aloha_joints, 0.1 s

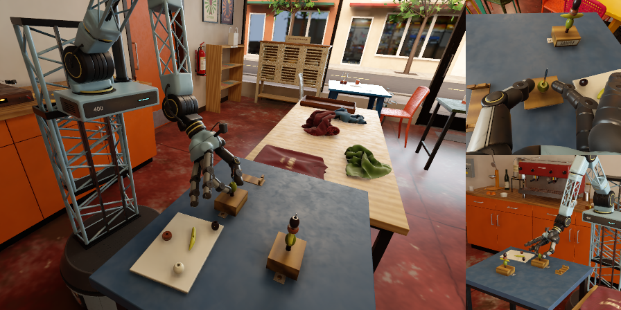R joints -8 39 -10 127 -3 -34 97, 773 -11 76, 76 -4 -65, -2 -100 3, 32, tips 0 -29 176, 30 122 160, 0 26 178, -30 124 157. Torso joints 605. Camera 1098 -504 472, -49 74 -46, 82 57 6
[-0.147, 0.673, -0.172, 2.214, -0.044, -0.596, 1.688, 0.21, 0.000, -0.029, 0.176, 0.030, 0.122, 0.160, 0.000, 0.026, 0.178, -0.030, 0.124, 0.157, 0.605]

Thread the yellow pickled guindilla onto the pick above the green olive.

[-0.147, 0.673, -0.172, 2.214, -0.044, -0.596, 1.688, 0.21, 0.000, -0.029, 0.176, 0.030, 0.125, 0.157, 0.000, 0.026, 0.178, -0.030, 0.124, 0.157, 0.605]
